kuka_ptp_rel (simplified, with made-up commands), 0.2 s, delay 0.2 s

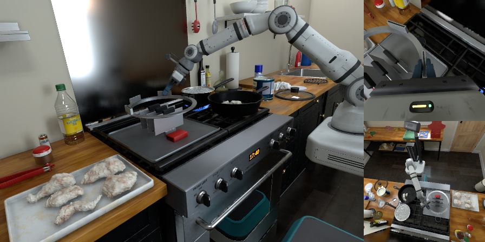R joints -28 43 70 21 29 -32, 748 405 1098, 48 45 -75, 70 -72 1, 10. Torso joints 536. Base. Camera -60 1055 1331, 69 -64 -35, -70 -71 -7

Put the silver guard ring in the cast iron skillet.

PTP_REL {A1 3.33, A2 -5.08, A3 8.19, A4 5.90, A5 -1.40, A6 -8.31}
GRIP(0.4)
